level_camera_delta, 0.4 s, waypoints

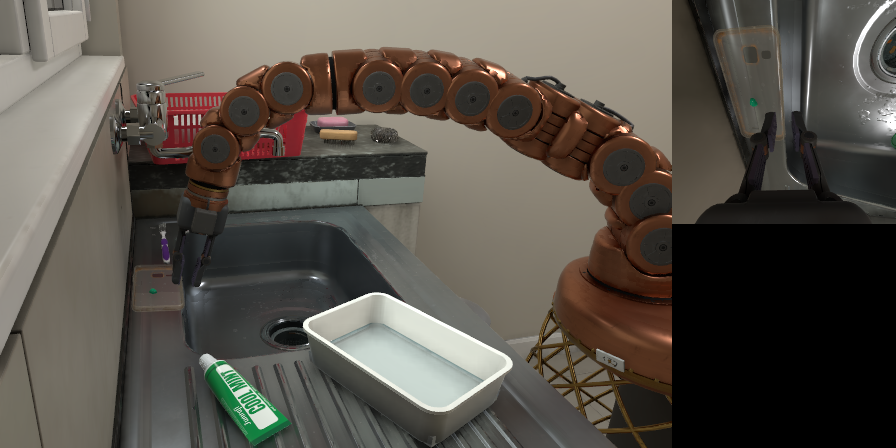R -227 410 827, -25 97 -8, 92 26 28, 20. Camera 448, 1 35 94, 100 -4 0

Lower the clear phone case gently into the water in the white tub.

R493521497500500500501
